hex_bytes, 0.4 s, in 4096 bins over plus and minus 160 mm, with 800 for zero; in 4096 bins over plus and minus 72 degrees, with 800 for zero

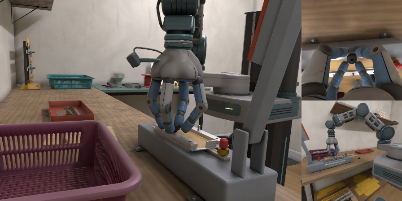R 56 130 536, 0 100 0, 44 0 90, 32, tips 0 -26 157, 26 0 158, 0 25 158, -25 0 158. Camera 230, 1 15 99, 100 -3 0

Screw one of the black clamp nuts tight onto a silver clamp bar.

8008078038008007FFDB180082F80C7B68008018007B580084B800800
